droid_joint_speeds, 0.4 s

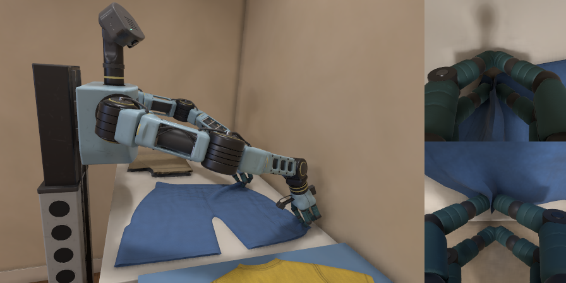R joints 78 30 -97 53 -103 51 121, 688 -259 21, 42 0 -91, 1 100 0, 0, tips 18 -11 128, 19 5 126, -19 5 126, -19 -5 126. L joints 81 16 -103 75 -120 68 -6, 594 67 23, 41 10 -91, 25 -97 0, 0, tips 19 3 130, 19 -5 132, -19 -10 129, -19 7 129. Torso joints 652. Base. Camera 107 -907 492, 30 92 -26, 95 -29 7

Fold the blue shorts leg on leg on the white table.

[0.16, 0.25, -0.01, 0.46, -0.11, 0.13, 0.21, 1.00, 0.000, 0.000, 0.000, 0.000, -0.002, -0.002, 0.000, 0.000, 0.000, 0.000, 0.000, 0.000, 0.07, 0.07, 0.00, 0.18, -0.03, 0.07, 0.07, 1.00, 0.000, 0.000, 0.000, 0.000, 0.000, 0.000, 0.000, 0.000, 0.000, 0.000, 0.000, 0.000, 0.001, 0.000, 0.000, 0.000]
